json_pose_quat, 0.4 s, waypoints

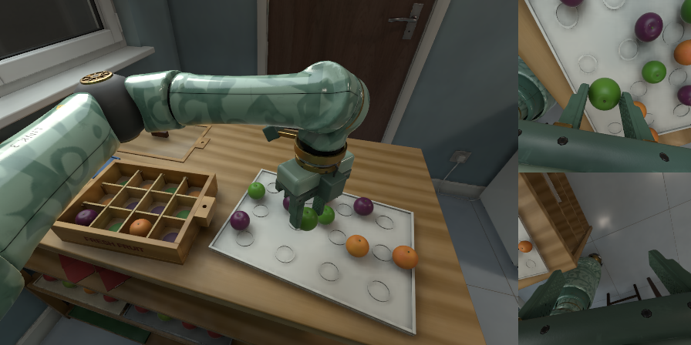R 542 -385 302, 0 0 -100, 0 -100 0, 110. L 487 85 115, 0 0 -100, 86 -51 0, 41. Base. Head 26 41. Camera 198 36 456, 68 33 -66, 44 -90 0
{"right": {"position": [0.542, -0.385, 0.302], "rotation": [0.001, -1.000, 0.000, 0.001], "gripper": 0.110}, "left": {"position": [0.487, 0.085, 0.115], "rotation": [0.002, 0.870, 0.493, 0.001], "gripper": 0.041}, "base": [0.000, 0.000, 0.000], "head": [0.455, 0.718]}

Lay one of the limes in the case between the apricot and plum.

{"right": {"position": [0.542, -0.384, 0.303], "rotation": [0.000, -1.000, 0.000, 0.000]}, "left": {"position": [0.432, 0.238, 0.123], "rotation": [0.001, 0.870, 0.494, 0.001], "gripper": 0.040}}
